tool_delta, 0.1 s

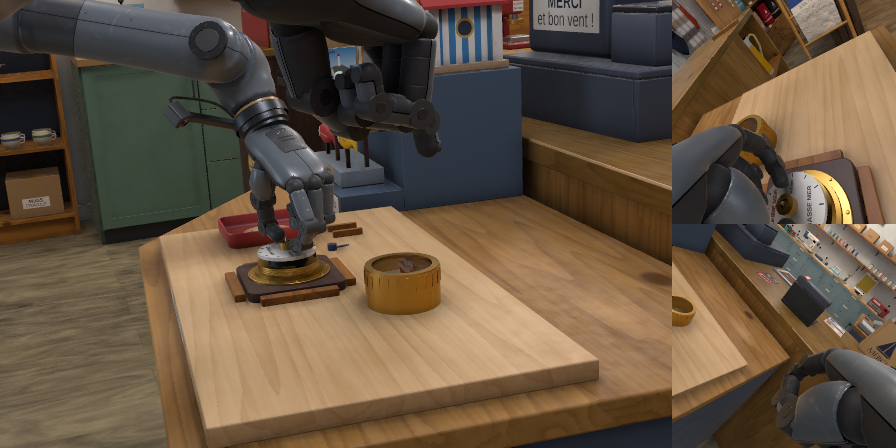R 7 110 523, 7 100 5, 81 -8 59, 0, tips 35 77 95, 30 110 120, 6 40 65, -13 38 60. L -71 293 996, -2 100 0, -67 -2 74, 15, tips 17 -25 107, 26 -68 109, 6 -43 75, -13 -40 67. Camera 1195, -2 26 96, 100 7 0

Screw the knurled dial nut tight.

R500500500t500500500i500500500m500500500r500499501 L501501499501500460501t500500500i499500500m500500500r500500500
